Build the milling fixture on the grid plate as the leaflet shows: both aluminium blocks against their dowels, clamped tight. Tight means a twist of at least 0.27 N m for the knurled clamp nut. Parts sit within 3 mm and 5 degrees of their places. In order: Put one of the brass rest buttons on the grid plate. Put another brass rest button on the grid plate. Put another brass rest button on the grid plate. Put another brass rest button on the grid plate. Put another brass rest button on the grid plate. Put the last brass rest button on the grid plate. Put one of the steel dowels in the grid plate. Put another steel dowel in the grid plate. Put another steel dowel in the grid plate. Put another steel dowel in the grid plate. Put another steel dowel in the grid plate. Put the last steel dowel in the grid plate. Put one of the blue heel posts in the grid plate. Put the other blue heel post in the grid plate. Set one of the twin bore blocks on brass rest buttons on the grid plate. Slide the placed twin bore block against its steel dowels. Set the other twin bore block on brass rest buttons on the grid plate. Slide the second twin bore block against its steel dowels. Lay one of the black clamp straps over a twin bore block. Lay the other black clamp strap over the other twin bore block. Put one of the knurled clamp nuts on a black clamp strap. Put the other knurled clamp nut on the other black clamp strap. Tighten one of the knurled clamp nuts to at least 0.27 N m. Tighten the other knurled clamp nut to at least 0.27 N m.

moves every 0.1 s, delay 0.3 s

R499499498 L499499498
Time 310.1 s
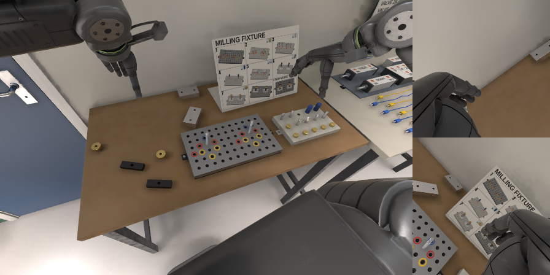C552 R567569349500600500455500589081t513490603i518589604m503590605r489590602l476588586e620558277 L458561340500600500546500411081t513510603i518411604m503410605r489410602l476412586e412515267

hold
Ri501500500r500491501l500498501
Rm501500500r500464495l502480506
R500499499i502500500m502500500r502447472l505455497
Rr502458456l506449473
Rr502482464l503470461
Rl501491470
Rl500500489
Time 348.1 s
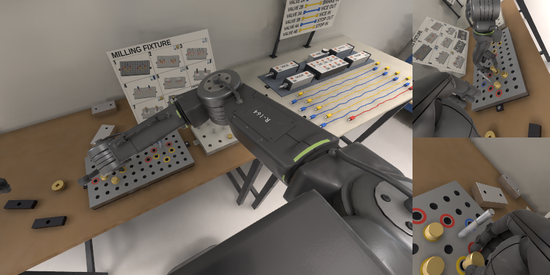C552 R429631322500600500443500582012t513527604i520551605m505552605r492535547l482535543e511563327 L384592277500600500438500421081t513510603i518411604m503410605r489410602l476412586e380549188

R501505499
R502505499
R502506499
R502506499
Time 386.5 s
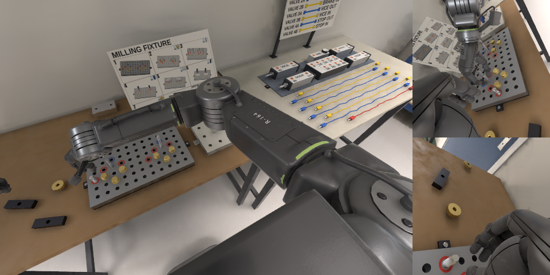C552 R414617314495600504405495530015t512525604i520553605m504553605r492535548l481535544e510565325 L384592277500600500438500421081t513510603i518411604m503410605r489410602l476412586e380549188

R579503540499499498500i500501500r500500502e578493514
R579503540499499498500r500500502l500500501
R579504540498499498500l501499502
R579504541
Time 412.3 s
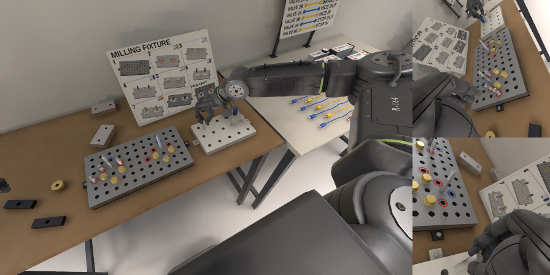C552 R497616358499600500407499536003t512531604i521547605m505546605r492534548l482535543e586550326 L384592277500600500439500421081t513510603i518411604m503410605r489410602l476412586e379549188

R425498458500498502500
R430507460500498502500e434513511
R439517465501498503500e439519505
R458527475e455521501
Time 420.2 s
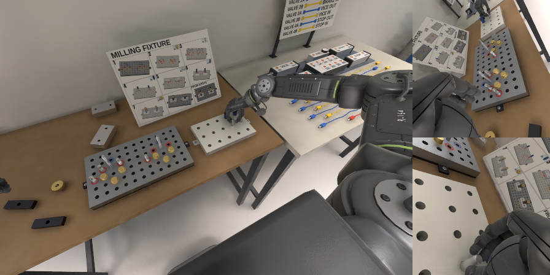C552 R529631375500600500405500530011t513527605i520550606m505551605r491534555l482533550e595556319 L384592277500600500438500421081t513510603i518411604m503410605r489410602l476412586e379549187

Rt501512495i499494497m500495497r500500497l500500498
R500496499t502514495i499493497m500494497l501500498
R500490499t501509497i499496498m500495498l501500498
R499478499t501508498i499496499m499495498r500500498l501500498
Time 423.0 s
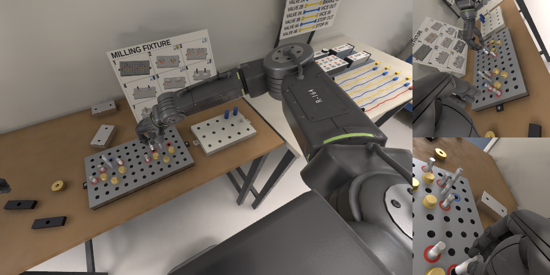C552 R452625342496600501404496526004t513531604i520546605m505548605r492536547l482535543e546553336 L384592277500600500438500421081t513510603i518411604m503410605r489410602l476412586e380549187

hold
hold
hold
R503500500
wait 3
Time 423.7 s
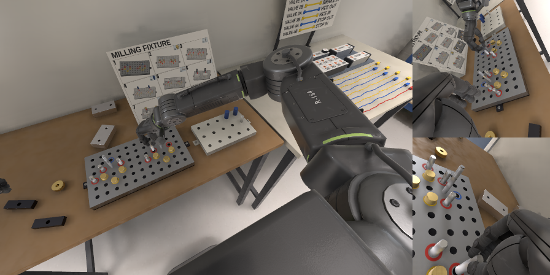C552 R452625342496600501404495526004t513531604i520546605m505548605r492536547l482535543e546554336 L384592277500600500438500421081t513510603i518411604m503410605r489410602l476412586e380549187

R502499499
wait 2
R501499499
R500500499
hold
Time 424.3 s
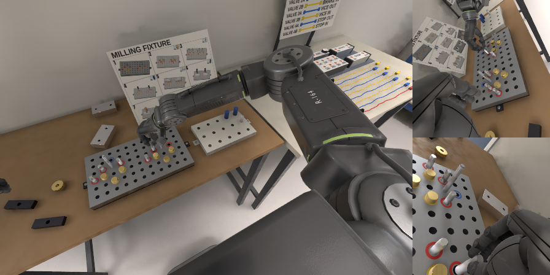C552 R452625342496600501404495526004t513531604i520546605m505548605r492536547l482535543e547554336 L384592277500600500438500421081t513510603i518411604m503410605r489410602l476412586e380549187

hold
R501501499
R501502499
R501503499
R501503499
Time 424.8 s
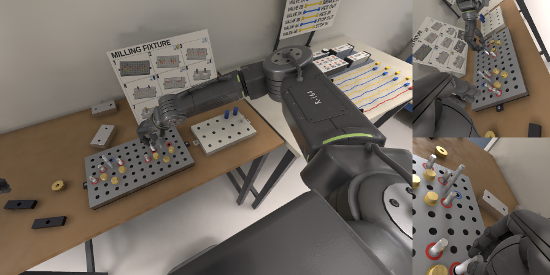C552 R452626342496600501404495526004t513531604i520546605m505548605r492536547l482535543e546554336 L384592277500600500438500421081t513510603i518411604m503410605r489410602l476412586e380549187

R502504499
R502504499
R502505500
R502505500
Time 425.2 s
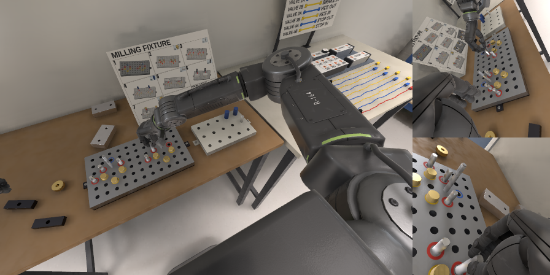C552 R452627342496600501404495526004t513531604i520546605m505548605r492536547l482535543e546555336 L384592277500600500438500421081t513510603i518411604m503410605r489410602l476412586e380549187

R501506499
R501506499
R501506499
R502506500
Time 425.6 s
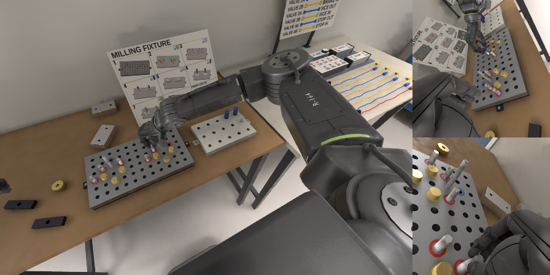C552 R452629342496600501404495526004t513531604i520546605m505548605r492536547l482535543e546556336 L384592277500600500438500421081t513510603i518411604m503410605r489410602l476412586e380549187

R502505500
Rm499492496
hold
Rt501510497i499496498m500493497
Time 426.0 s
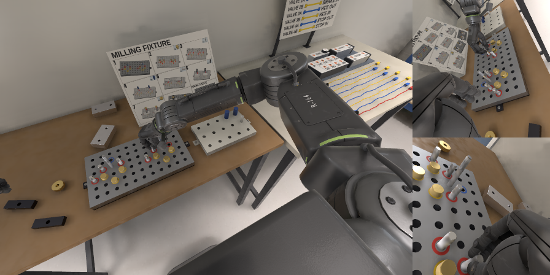C552 R452631342496600501404495526004t513531604i520546605m505548605r492536547l482535543e546558336 L384592277500600500438500421081t513510603i518411604m503410605r489410602l476412586e380549187

Rt500507497i499497498m500495497
hold
Rt500506498i499497499m500496498
R501499499t500502500i500499500m500499500
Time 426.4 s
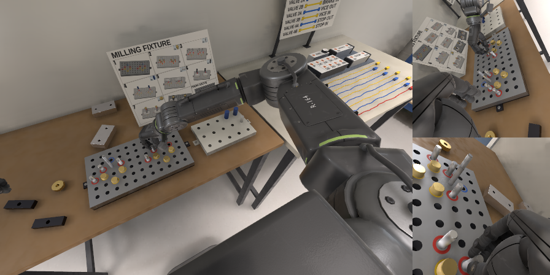C552 R452631342495600501404495526004t513531604i520546605m505548605r492536547l482535543e546558336 L384592277500600500438500421081t513510603i518411604m503410605r489410602l476412586e380549187

Rt500500501i500501500m500501500
Rt500499500m500501500
R501496499t500499500i500502500m500502500
R501484499t500498499i500503500m500502500
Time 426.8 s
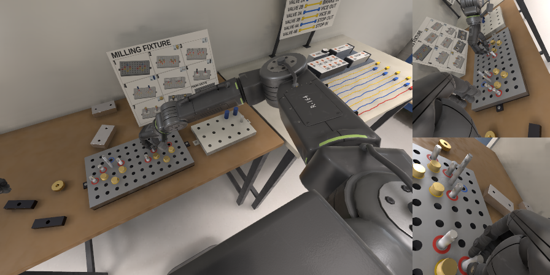C552 R452631342496600501404495526005t512529604i520546605m505549605r492536547l482535543e546558336 L384592277500600500438500421081t513510603i518411604m503410605r489410602l476412586e380549187

R502467500m500502500
R506447502t500495500i500507500m500505500r500499501l500500501
R515436505500501500500r500498505l501498504
R534445513r500499504l500499503e536465497
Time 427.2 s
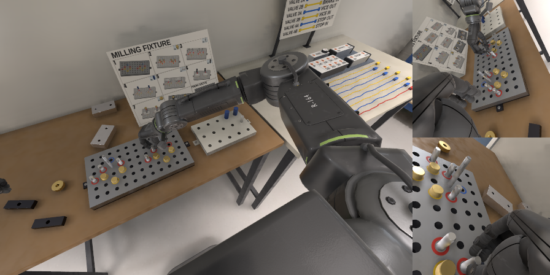C552 R452630342496600501404495526009t512528604i520549605m505551605r492536547l482535543e546558336 L384592277500600500438500421081t513510603i518411604m503410605r489410602l476412586e380549187

R554463522500502499500t500498500r500499503l501498503
R570485529499503498500r500499504l501499503
R578500532499503498500i500501500r500499504
R580509534499503498500r500500503
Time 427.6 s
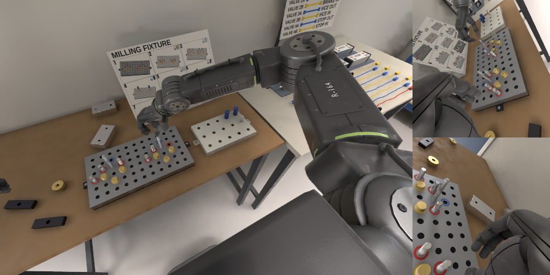C552 R458611345495600502404495527019t512523604i520555605m505556605r492535551l482534546e553548336 L384592277500600500438500421081t513510603i518411604m503410605r489410602l476412586e380549187

R581512534499503499500l500500501e559507477
R581513534499503499500l500500501e554508475
R581513534500504499500e549508473
R580513534500504498500e541510475
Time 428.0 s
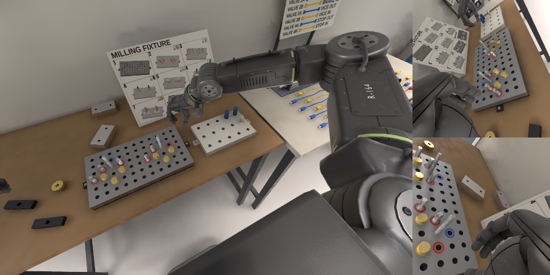C552 R481611355497600501405497530021t512523604i520556605m505556605r492534555l483532549e572546332 L384592277500600500438500421081t513510603i518411604m503410605r489410602l476412586e380549187

R580513534e536510476
R580512534499503498500
R579514533500503498500
R572521530500503498500
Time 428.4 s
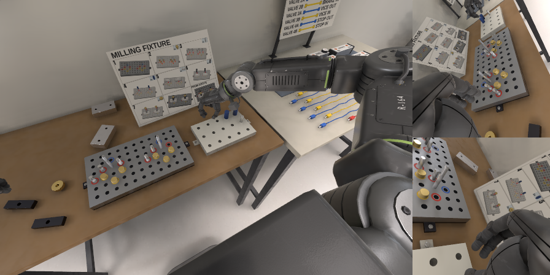C552 R507615367498600501406498534021t512523604i520556605m505556605r492534555l482532550e589548324 L384592277500600500438500421081t513510603i518411604m503410605r489410602l476412586e379549187

R561528525500503498500
R541534517
R523534509
R509525503
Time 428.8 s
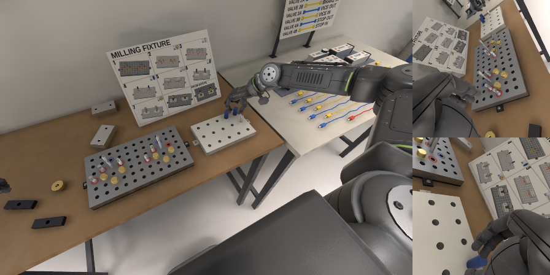C552 R531620377499600500407499537021t512523604i520556605m505556605r492534555l482532550e598552317 L383592277500600500438500421081t513510603i518411604m503410605r489410602l476412586e379549188

hold
R500504499
hold
hold
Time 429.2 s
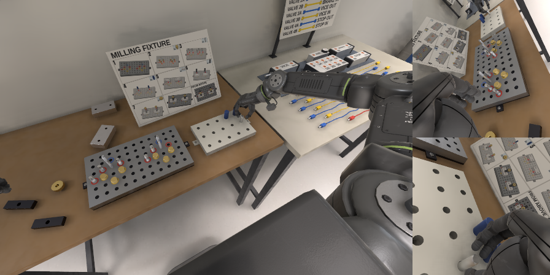C552 R539630381500600500408500538021t512523604i520556605m505556605r492534555l482532550e597556317 L383592277500600500439500421081t513510603i518411604m503410605r489410602l476412586e379549187

hold
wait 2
R499499499
hold
R499499499
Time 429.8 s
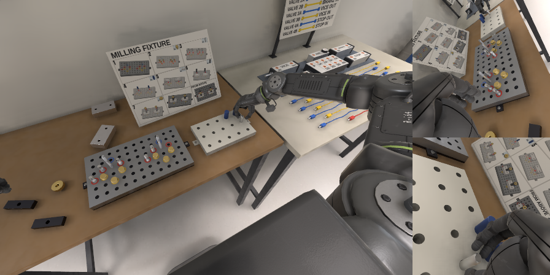C552 R539631381500600500408500538021t512523604i520556605m505556605r492534555l482532550e597556317 L384592277500600500438500421081t513510603i518411604m503410605r489410602l476412586e379549187

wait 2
R500500499t500504500i500496500m500495500
R500501499
Rt500504500i500496500m500495500
Rt500503500i500496500m500495500
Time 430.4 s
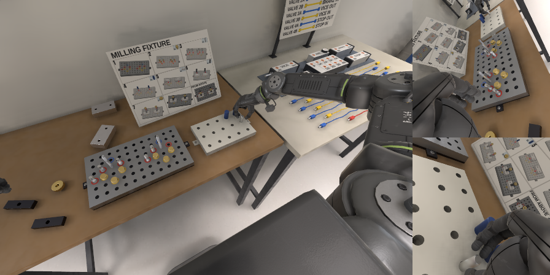C552 R539631381500600500408500538021t512523604i520556605m505556605r492534555l482532550e597556317 L384592277500600500438500421081t513510603i518411604m503410605r489410602l476412586e379549187

Rt500503500i500496500m500496500
Rt500503500i500496500
Rt500502500i500497500
Rt500503499i499499500m500498499
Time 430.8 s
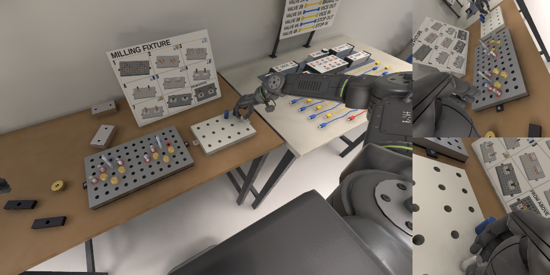C552 R539631381500600500408500538010t512527604i520551605m505549605r492534555l482532550e597556317 L384592277500600500438500421081t513510603i518411604m503410605r489410602l476412586e379549187

Rt501508498i499498499m500496498r500500498l500501498
Rt501509497i499497499m500495498l501500498
R501496499i499496498m500495498r500500497l501500498
R500490498t501509497i499495498m500494498l500500498
R499478498i499494498r500500498l500500498
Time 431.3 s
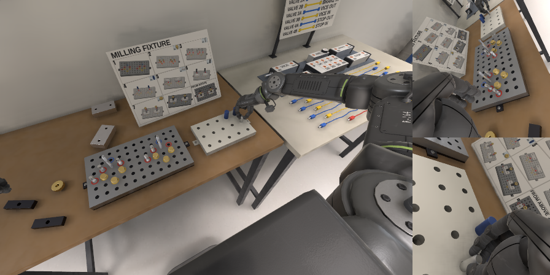C552 R539631381500600500408500538006t513529604i520548605m505548605r492534555l482533549e597556317 L384592277500600500438500421081t513510603i518411604m503410605r489410602l476412586e379549187

R493468496t500510497m499494497r500500498l500500498e505487497
R475467488500501501500r500500498l500500498
R454473479500502501500r500500498
R436483472t501512496m500494497r500500498l500501499
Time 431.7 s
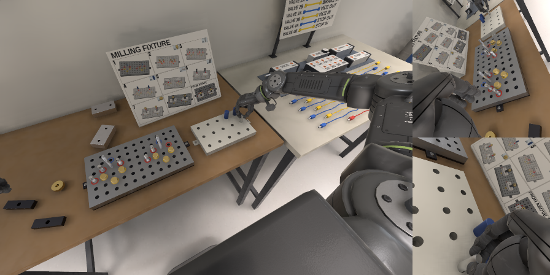C552 R539629380500600500408500538005t513530604i520548605m506547605r492534552l482533546e598555316 L384592277500600500438500421081t513510603i518411604m503410605r489410602l476412586e379549187

R427490468501502502500t501513495i499494498m500493497r500501498l500501499
R423494466501502502500e471491523 Le501500501
R422495465501503502500l500501499e464490526
R422496464500503502500r499501499e457491528
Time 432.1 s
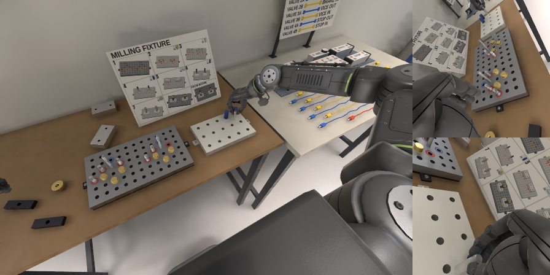C552 R527620376500600500408500540004t513530604i520548605m505546605r492534549l482533544e597551317 L383592277500600500438500421081t513510603i518411604m503410605r489410602l476412586e379549188

R423496464500503502500e454497527
R422496465501502503500e449501526
R423497466501502503500e445505524
R427502467501503503500e442508521
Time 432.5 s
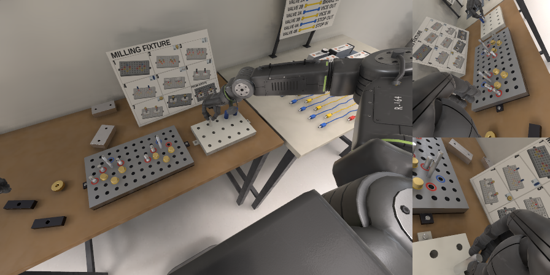C552 R502619365499600501409498542004t513531604i520548605m505546605r492535548l482535543e587549325 L384592277500600500438500421081t513510603i518411604m503410605r489410602l476412586e379549187

R434507470e444513516 Le500502501
R454517478
R473523487
R491520495500501501500
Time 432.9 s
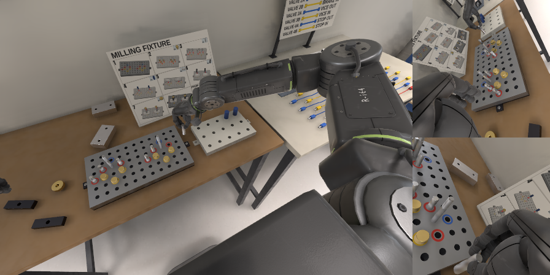C552 R477618355497600502410496544003t513531604i520548605m505546605r491535547l482535543e570549333 L384592277500600500438500421081t513510603i518411604m503410605r489410602l476412586e380549187

R499512498
hold
hold
hold
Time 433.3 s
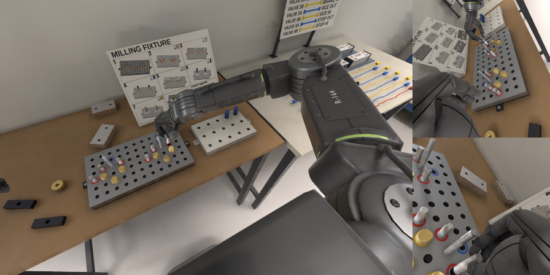C552 R465624349496600502411496546003t513531604i520548605m505546605r491535547l482535543e559554335 L384592277500600500438500421081t513510603i518411604m503410605r489410602l476412586e380549187

hold
hold
R502500500
R503500500t500511496i498493497r500501499
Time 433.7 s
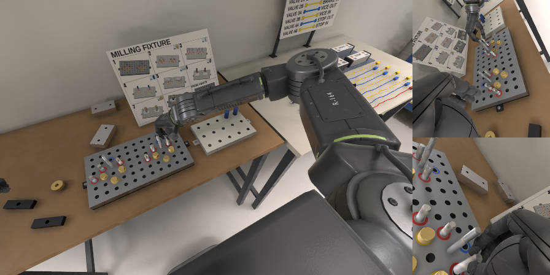C552 R465625349496600502411495546003t513531604i520548605m505546605r491535547l482535543e559555335 L384592277500600500439500421081t513510603i518411604m503410605r489410602l476412586e380549187

hold
R502499500
hold
hold
hold
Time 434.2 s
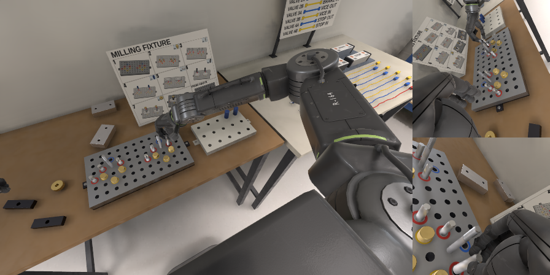C552 R466625349496600502411495546004t513531604i520548605m505546605r491536547l482535543e559555335 L384592277500600500438500421081t513510603i518411604m503410605r489410602l476412586e380549187

hold
R501500500
R501501501
hold
R501501501
R501501500
R501502500
R501503499
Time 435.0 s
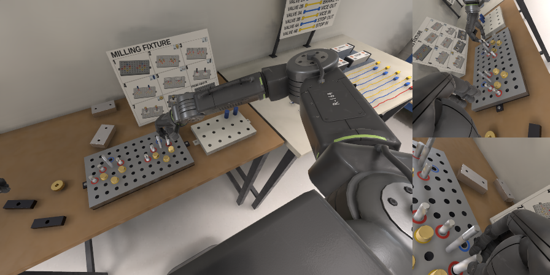C552 R465625350496600502411495546004t513531604i520548605m505546605r491536547l482535543e559555335 L384592277500600500438500421081t513510603i518411604m503410605r489410602l476412586e380549187

R501504499
R501504499
R501505499
R501506499
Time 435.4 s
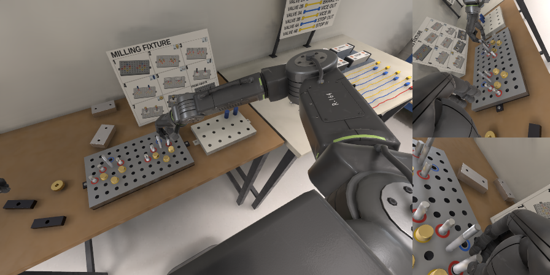C552 R465626350496600502411495546004t513531604i520548605m505546605r491536547l482535543e559556335 L384592277500600500438500421081t513510603i518411604m503410605r489410602l476412586e380549187

R501507499
R501506499
R502506499
R502506499
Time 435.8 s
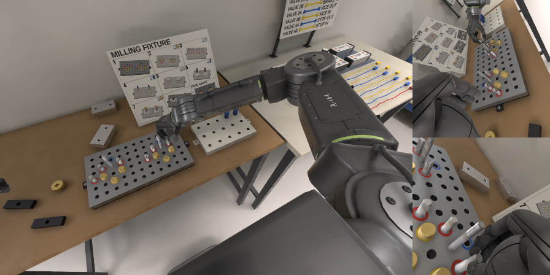C552 R465628350496600502411495546004t513531604i520548605m505546605r491536547l482535543e558557335 L384592277500600500438500421081t513510603i518411604m503410605r489410602l476412586e380549187

R501506499
R501504499t499512496
R501502499
hold
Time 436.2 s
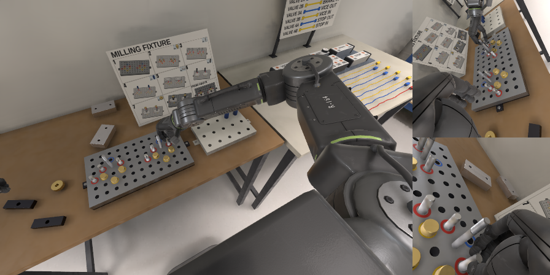C552 R465630350496600502411495546004t513531604i520548605m505546605r491536547l482535543e558559335 L384592277500600500438500421081t513510603i518411604m503410605r489410602l476412586e380549187

hold
Rt500506498i500497499m500497498
R501500500t501500500i500500501m500499500
Rt500499500i500501500m500501500
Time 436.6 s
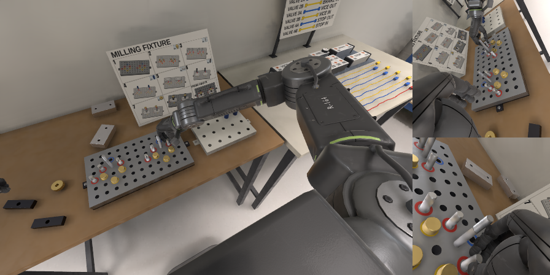C552 R465631350496600503411495546004t512530604i520548605m505546605r491536547l482535543e558559335 L384592277500600500438500421081t513510603i518411604m503410605r489410602l476412586e380549187

R501497500t500498500i499502500m500502500
R503484500t500498500i500502499m500503500
R508470503500499500500t500501500i500499500m500499500e509479500
R526466515500496499500t500496500i500504500m500506500r500500501l500500501e522469498
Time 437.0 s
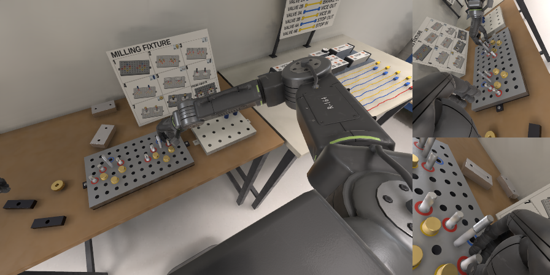C552 R465631350496600502411495546006t512529604i520549606m505546605r491536547l482535543e558559335 L384592277500600500438500421081t513510603i518411604m503410605r489410602l476412586e380549188

R546473528500493499500t500491500i500509500m500512500r500499503l500500502e536468494
R564484539499490499500i500509500l500499502
R572490546499489499500i500506500r500498505l501498505
R576494548499489499500r500500503l500499503
